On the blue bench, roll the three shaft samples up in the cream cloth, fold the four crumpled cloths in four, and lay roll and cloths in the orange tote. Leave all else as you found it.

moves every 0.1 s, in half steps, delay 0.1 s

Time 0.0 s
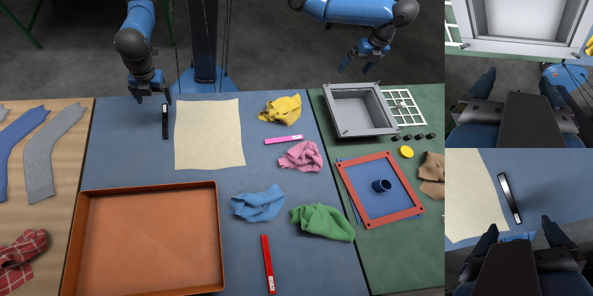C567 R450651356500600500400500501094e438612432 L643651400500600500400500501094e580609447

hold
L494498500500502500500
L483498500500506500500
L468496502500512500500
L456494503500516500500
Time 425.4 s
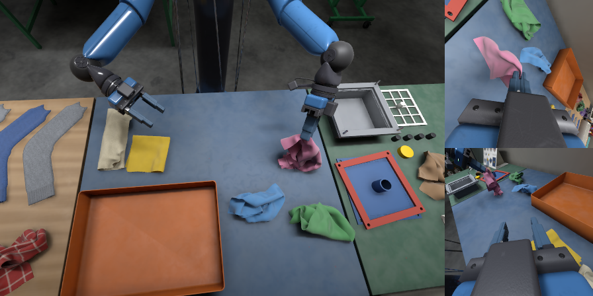C567 R459635329581538455452500412050e450591422 L571634315487575435422452460004e548590427

L473460498497526477500
L473462496496528478500
L471462497496528478500
L471460499497526477500
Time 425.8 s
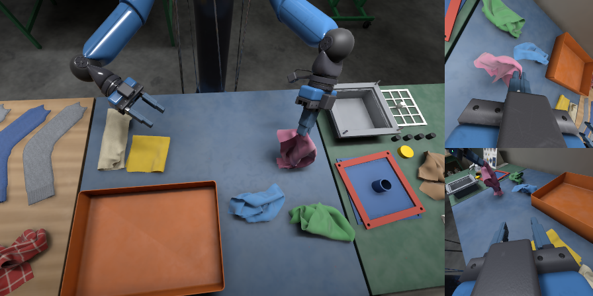C567 R459635329581538455452500412050e450591422 L565626314487576436408467479004e549590428

L471460499497526477500
L471462497496526478500
L469464497496526478500
L464466497497526477500
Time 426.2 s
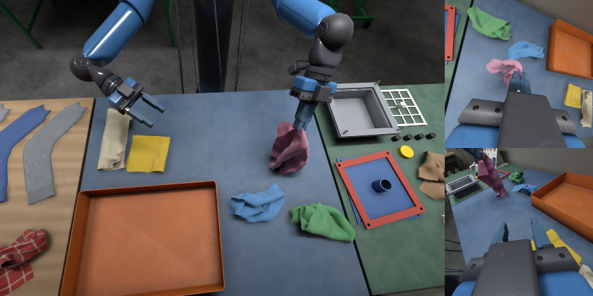C567 R459635329581538455452500412050e450591422 L559617314488576436401483498004e550590428

L460466497496528478500
L458470497496528478500
L456474498496526478500
L454474499496526478500
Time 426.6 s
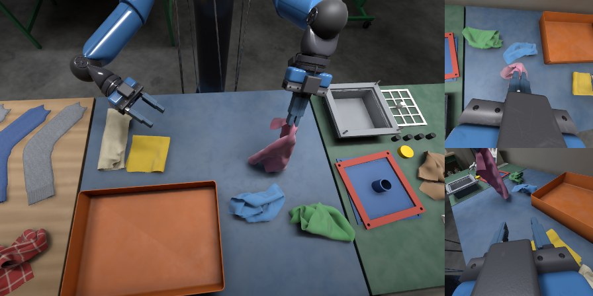C567 R459635329581538455452500412050e450591422 L551611313488576437401499517004e552590427

L454474499496526478500
L452474498496526478500
L452476498495526476500
L454476497495526476500
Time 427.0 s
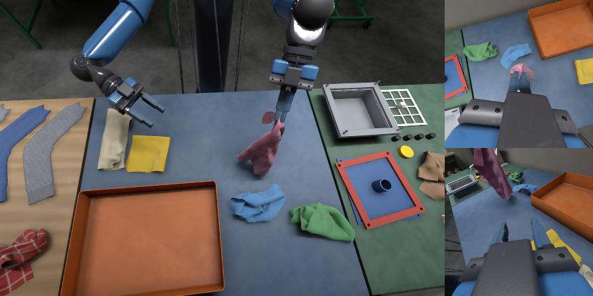C567 R459635329581538455452500412050e450591422 L540605313489576436409519537004e555590424

L454474497496526478500
L454474497496526478500
L452474498496528478500
L452476500496528478500
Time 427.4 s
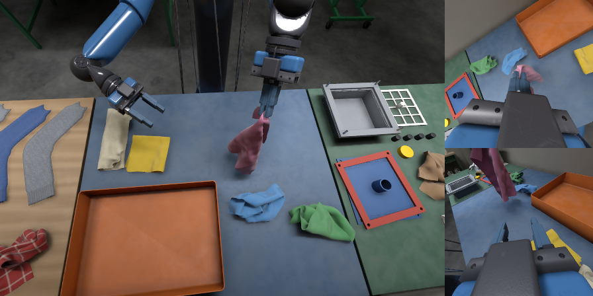C567 R459635329581538455452500412050e450591422 L529599312490576435423535553004e555591418

L454474497496526478500
L454474497496526478500
L452474498495526476500
L454476499496526478500
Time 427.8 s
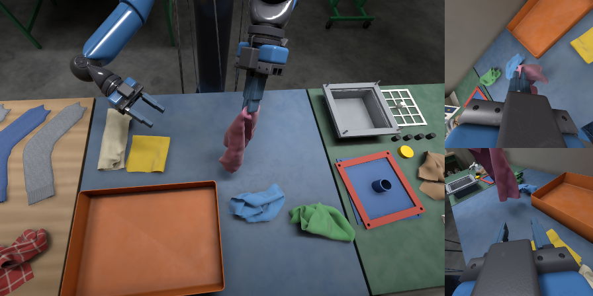C567 R459635329581538455452500412050e450591422 L519594312490575435443549565004e553591412

L461478499497522482500
L467482498496518484500
L478488498497514488500
L487492501500508494500
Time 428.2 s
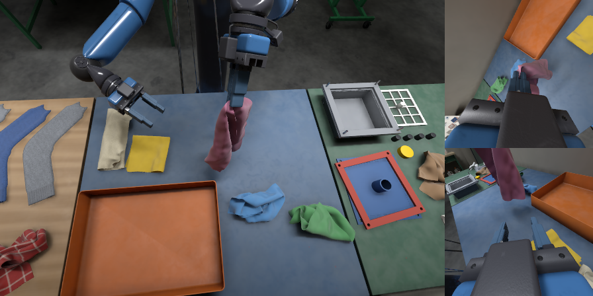C567 R459635329581538455452500412050e450591422 L511590312490574434459558571004e550591408

L494496500499504498500
hold
hold
hold
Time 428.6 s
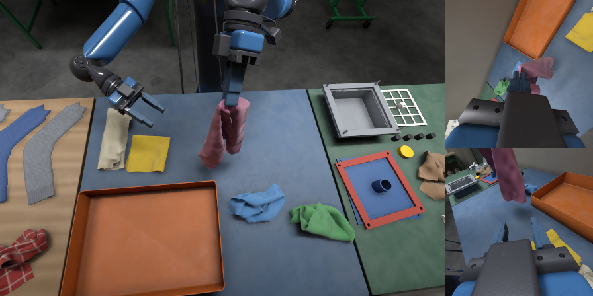C567 R459635329581538455452500412050e450591422 L510589311490574434464559572004e549591407

hold
hold
hold
hold
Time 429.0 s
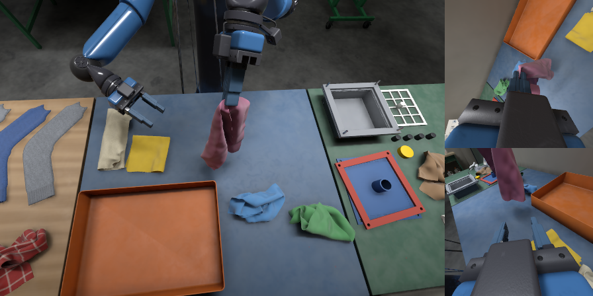C567 R459635329581538455452500412050e450591422 L510589311489574434464559572004e549591407

hold
hold
hold
hold
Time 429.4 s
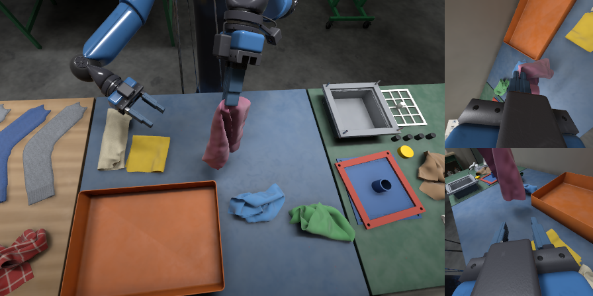C567 R459635329581538455452500412050e450591422 L510589312489574434464559572004e549591407

hold
hold
hold
hold
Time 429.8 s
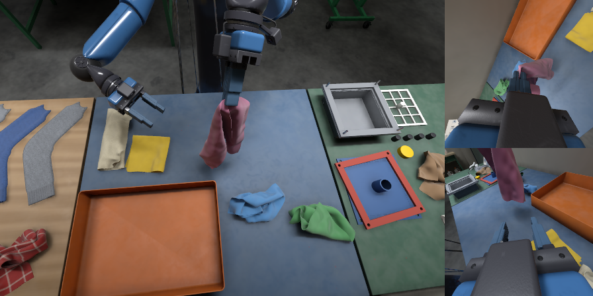C567 R459635329581538455452500412050e450591422 L510589312489574434464559572004e549591407

hold
hold
hold
hold
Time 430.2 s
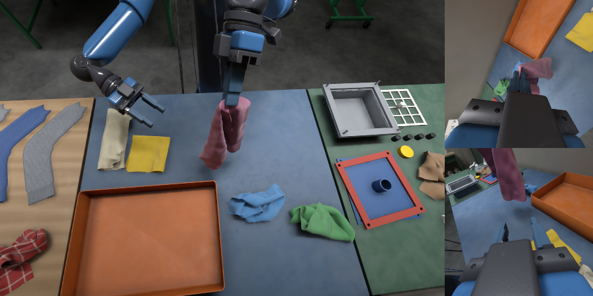C567 R459635329581538455452500412050e450591422 L510589312489574434464559572004e549591407

hold
hold
hold
hold
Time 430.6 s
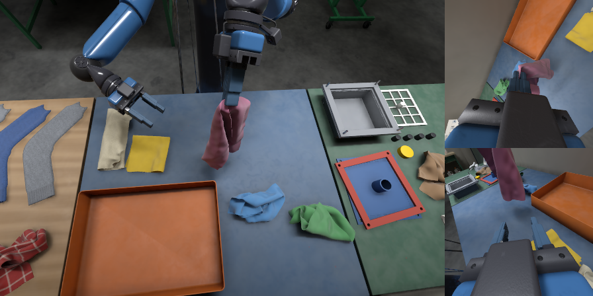C567 R459635329581538455452500412050e450591422 L510589311489574434464559572004e549591407

hold
hold
hold
hold
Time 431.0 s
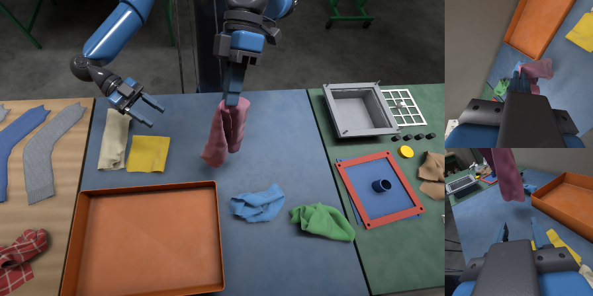C567 R459635329581538455452500412050e450591422 L510589311489574434464559572004e549591407

hold
hold
hold
hold
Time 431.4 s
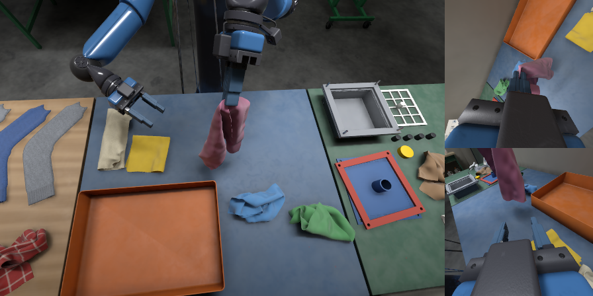C567 R459635329581538455452500412050e450591422 L510589312489574434464559572004e549591407

hold
hold
hold
hold
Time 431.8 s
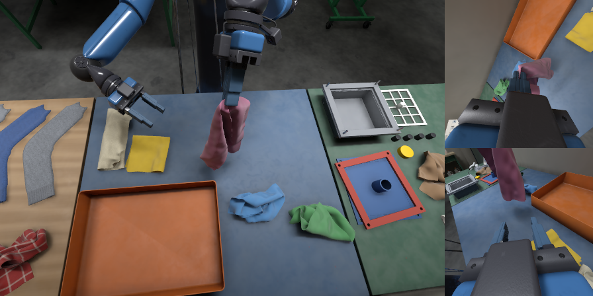C567 R459635329581538455452500412050e450591422 L510589312489574434464559572004e549591407

hold
hold
hold
hold
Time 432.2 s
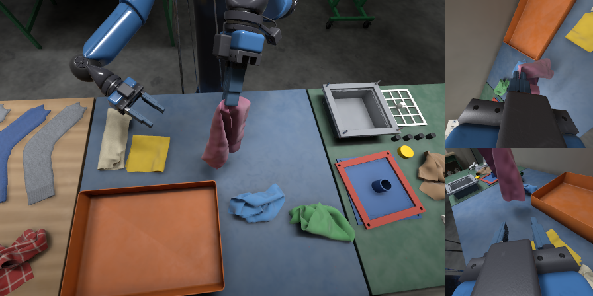C567 R459635329581538455452500412050e450591422 L510589311489574434464559572004e549591407

hold
hold
hold
hold
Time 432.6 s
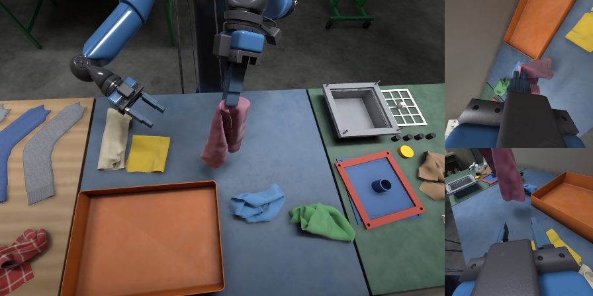C567 R459635329581538455452500412050e450591422 L510589311489574434464559572004e549591407

hold
hold
hold
hold
